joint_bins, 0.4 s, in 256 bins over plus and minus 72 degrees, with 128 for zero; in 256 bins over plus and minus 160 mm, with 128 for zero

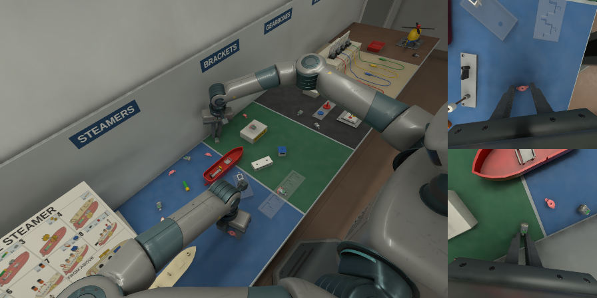R joints 98 13 -108 66 -85 70 -93, 782 -55 20, 20 3 -98, 54 83 14, 13. L joints 114 49 -120 141 -90 71 14, 406 230 19, 0 0 -100, -96 -29 0, 44. Torso joints 570. Base. Camera 173 387 786, 51 -40 -76, -70 -70 -11

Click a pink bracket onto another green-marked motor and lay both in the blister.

128 128 128 128 128 128 128 0 128 128 128 128 128 128 128 7 128 128 128 128
